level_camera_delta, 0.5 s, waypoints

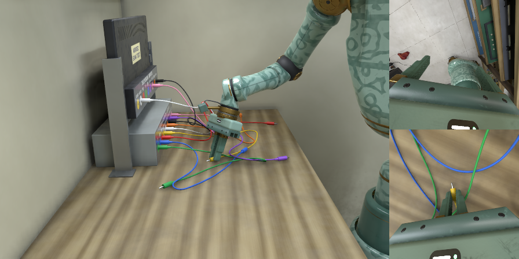R 42 435 1081, -32 93 -20, -53 0 85, 11. L 505 345 509, 0 100 0, -77 0 64, 110. Base. Camera 1230, -1 31 95, 100 5 0

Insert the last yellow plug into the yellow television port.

R430425463501514499489 L500500500 B500500500
